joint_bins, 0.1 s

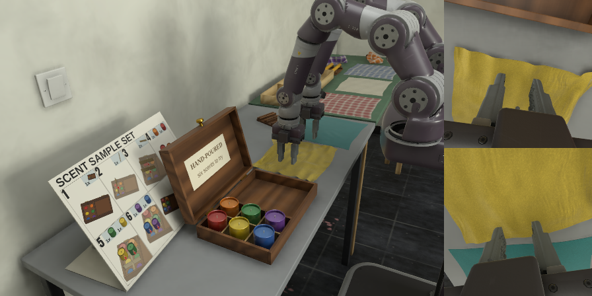R joints -16 38 20 102 2 20 -77, 421 -80 57, -1 1 -100, 100 1 -1, 37. L joints -9 31 31 99 0 18 99, 419 131 57, 1 0 -100, 100 1 1, 34. Torso joints 721. Base. Camera 10 1146 650, 49 -75 -45, -85 -52 -6

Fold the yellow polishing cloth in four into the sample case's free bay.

130 132 128 124 128 128 126 100 127 133 127 123 128 129 129 94 128 128 128 128
